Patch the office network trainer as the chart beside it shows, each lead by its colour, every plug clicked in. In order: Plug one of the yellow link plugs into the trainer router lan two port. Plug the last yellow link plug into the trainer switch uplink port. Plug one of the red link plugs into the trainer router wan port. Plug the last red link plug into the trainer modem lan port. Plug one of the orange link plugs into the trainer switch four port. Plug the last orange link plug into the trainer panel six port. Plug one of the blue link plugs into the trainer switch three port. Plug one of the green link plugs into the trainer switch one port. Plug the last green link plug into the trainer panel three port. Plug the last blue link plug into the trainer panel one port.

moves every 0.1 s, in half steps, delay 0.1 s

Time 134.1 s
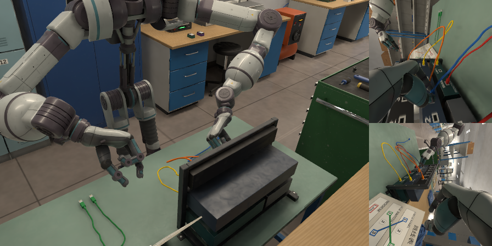C535 R471647396551564443577495563013t521535653i523581655m509554593e340645472 L553695476548561437577505563000t521456654i524426655m509445579e603602607

L501502498500498500500
L504502498
L505502499500498500500
L505500499499498502500
L505500499501496503500
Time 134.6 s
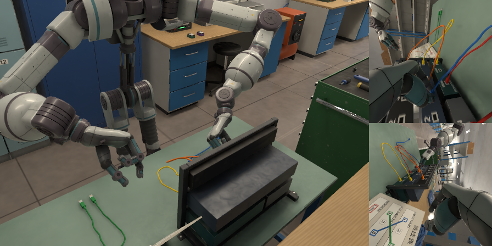C535 R471647396551564443577495563013t521535653i523581655m509554593e340645472 L554695476549561438576505564000t521456654i524426655m509445579e603602607

L504500498
L505500496
L505502496
L504500493
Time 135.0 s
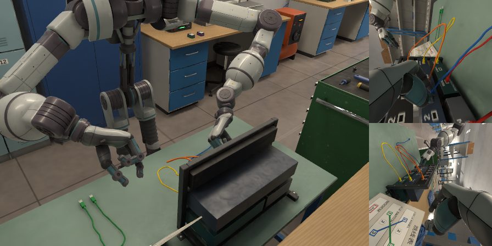C535 R471647396551564443577495563013t521535653i523581655m509554593e340645472 L555696475549562439575505566000t521456654i524426655m509445579e603602606

L504500493
hold
hold
Lt501491497i501509497
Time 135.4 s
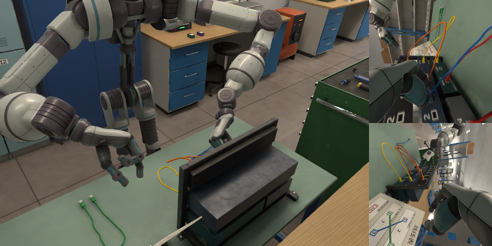C535 R471647396551564443577495563013t521535653i523581655m509554593e340645472 L555695474549562439575505566000t521456654i524426655m509445579e603602606

L501500498t501493498i501507498
Lt501492497i501509497
L502500497t502487496i502513496
L505500496t502484495i503516495
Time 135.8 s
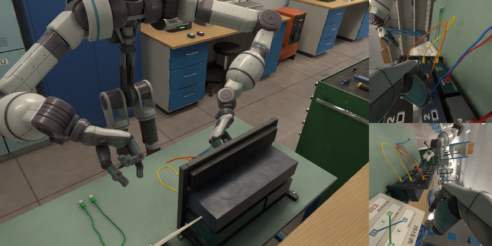C535 R471647396551564443577495563013t521535653i523581655m509554593e340645472 L555695474549562439575505566000t521456653i524427655m509445579e603602606

L506500494t502485495i503514495
L507500492t502482494i503517494e500496493
L509500489t502480493i502520493e501496491
L513502487t502477491i503522491e500498493
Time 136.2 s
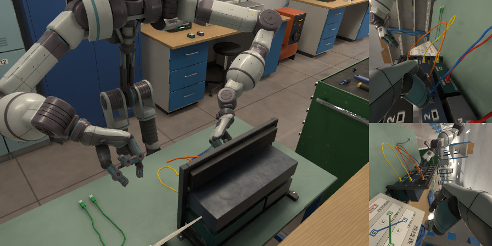C535 R471647396551564443577495563013t521535653i523581655m509554593e340645472 L556695474549562439575505565000t522456653i525427655m509445579e603601605

L514504485t503474490i504525490e498500492
L515500486t503472489i505528488e498498492
L516504484e498500492
L517506482e498504492
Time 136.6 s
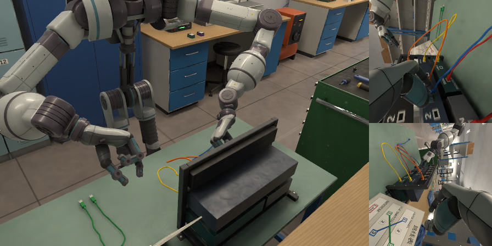C535 R470646396551564442577495563013t521535653i523581655m509554593e340645472 L557695472549562439575506565000t523455653i526428655m509445579e603601604

L517504482i504527488e499502495
Le500502496
hold
hold
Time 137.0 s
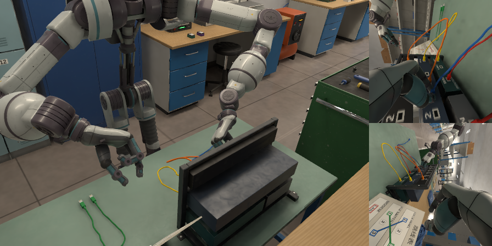C535 R470647396551564442577495563013t521535653i523581655m509554593e340645472 L557695472548562439576506565000t522455653i524428654m509445579e603601604

L510504492
L505504499
L502504501
L500504504
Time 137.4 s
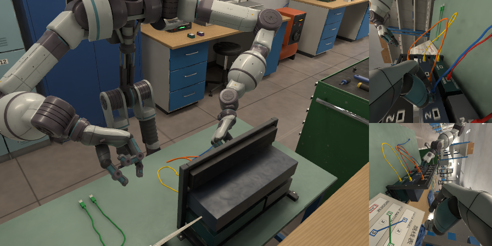C535 R470647396551564443577495563013t521535653i523581655m509554593e340645472 L557695472549562439575505565000t522455653i524428655m509445579e603601604

L500502504
L498502503t503475490i504525490
Lt504473490i505526489
Lt504472489i505528488
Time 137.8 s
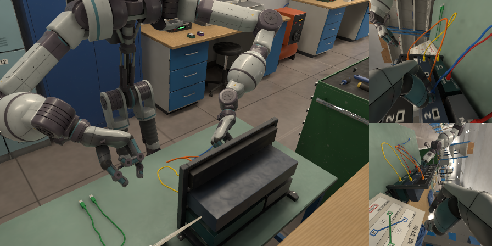C535 R471647396551564443577495563013t521535653i523581655m509554593e340645472 L557695472549562439575505566000t521455653i524427655m509445579e603602604

hold
L498502503500500500500e499518513
Le496538526
Le495548532
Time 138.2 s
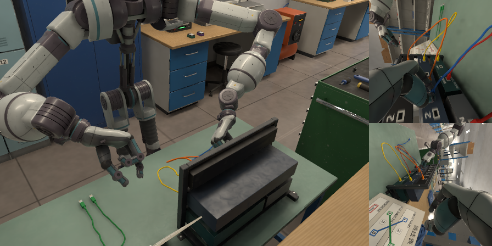C535 R471647396551564443577495563013t521535653i523581655m509554593e340645472 L557695472549562439575506566000t522454653i527427655m509445579e602605607

Le492548533
Le492548533
Le491548532
Le490548529
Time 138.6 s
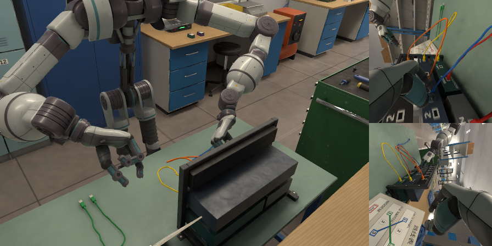C535 R471647396551564443577495563013t521535653i523581655m509554593e340645472 L557695472549562439575506566000t522454653i527427655m509445579e601615613

Lt505473489e488548528
Le486548527
Le485548526
Le483546525
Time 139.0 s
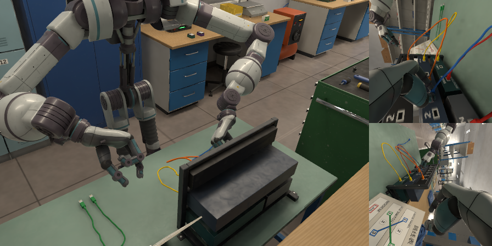C535 R471647396551564443577495563013t521535653i523581655m509554593e340645472 L557695472549562439575506566000t522454653i527427655m509445579e598624619

Le481548524
Le480548523
Le481548521
Le479548520
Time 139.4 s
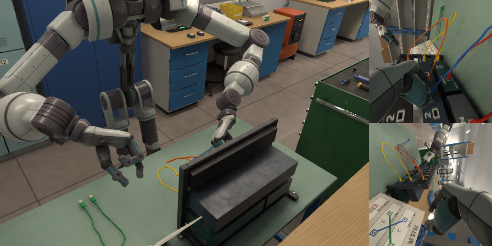C535 R471647396551564443577495563013t521535653i523581655m509554593e340645472 L557695472549562439575506566000t522454653i527427655m509445579e595633623

Le476550521
Lt506473489e473550519
L496502502e471552518
Le468552518
